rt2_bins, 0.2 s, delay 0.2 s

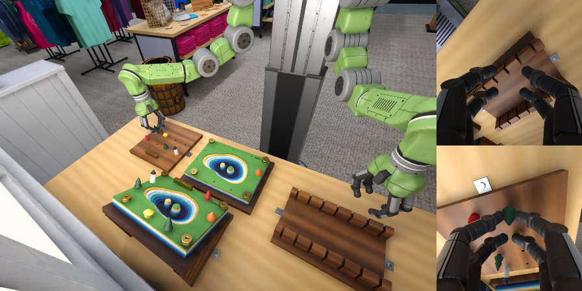R 476 -436 52, 5 17 -98, -97 25 0, 12, tips 19 -14 147, 18 14 147, -18 11 145, -18 -10 145. L 475 389 131, 0 -1 -100, 67 74 0, 34, tips 18 25 147, 18 -25 147, -18 -24 146, -18 24 146. Base. Camera 873 235 622, -55 -44 -71, -54 83 -10

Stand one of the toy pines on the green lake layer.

0 128 129 142 128 128 128 255 128 134 126 128 121 125 128 120 125 128 137 125 128 128 128 128 128 128 188 128 128 128 128 128 128 128 128 128 128 128 128 128 128 128
